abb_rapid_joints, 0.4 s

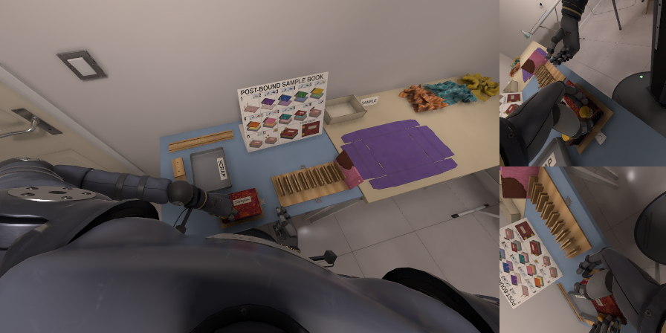R joints 6 42 -97 121 122 74 63, 264 -62 125, 82 58 3, 26 -33 -91, 16, tips 15 32 125, 24 62 125, 7 63 126, -9 40 66, -21 39 59. L joints 24 65 -86 130 37 -32 -11, 210 141 75, -1 1 -100, -14 99 1, 34, tips 15 -22 124, 24 -71 125, 6 -72 125, -10 -41 66, -21 -39 60. Torso joints 844. Base. Head 13 63. Camera 112 15 735, 44 11 -89, 23 -97 0
T_ROB_R: MoveAbsJ [6.2,41.5,-97.1,121.4,121.8,73.5,63.0], vmax, fine, tool0;
T_ROB_R: g_MoveTo 15.8;
T_ROB_R: Set_thumb [15.1,31.7,124.8];
T_ROB_R: Set_index [23.9,62.2,125.1];
T_ROB_R: Set_middle [6.6,62.7,125.6];
T_ROB_R: Set_ring [-9.4,40.2,65.8];
T_ROB_R: Set_little [-21.5,39.2,59.2];
T_ROB_L: MoveAbsJ [24.0,65.3,-86.2,129.7,37.2,-31.8,-10.8], vmax, fine, tool0;
T_ROB_L: g_MoveTo 34.0;
T_ROB_L: Set_thumb [15.1,-22.2,124.5];
T_ROB_L: Set_index [24.2,-70.9,125.2];
T_ROB_L: Set_middle [6.0,-71.5,125.0];
T_ROB_L: Set_ring [-9.6,-40.6,65.6];
T_ROB_L: Set_little [-21.1,-39.0,59.5];
Set_torso [844.1];
Set_base [0.0,0.0,0.0];
Set_head [13.4,63.0];

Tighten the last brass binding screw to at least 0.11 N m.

T_ROB_R: MoveAbsJ [6.2,41.6,-97.1,121.4,121.8,73.5,63.1], vmax, fine, tool0;
T_ROB_R: g_MoveTo 15.7;
T_ROB_R: Set_thumb [15.0,31.7,124.8];
T_ROB_R: Set_index [23.9,61.8,125.1];
T_ROB_R: Set_middle [6.3,62.5,125.4];
T_ROB_R: Set_ring [-9.5,40.2,65.8];
T_ROB_R: Set_little [-21.3,39.1,58.9];
T_ROB_L: MoveAbsJ [-10.8,59.7,-61.4,134.9,-10.3,-45.5,42.5], vmax, fine, tool0;
T_ROB_L: g_MoveTo 34.3;
T_ROB_L: Set_thumb [15.2,-22.1,124.5];
T_ROB_L: Set_index [24.2,-70.9,125.1];
T_ROB_L: Set_ring [-9.7,-40.7,65.5];
T_ROB_L: Set_little [-20.8,-39.0,59.5];
Set_base [0.1,0.1,0.0];
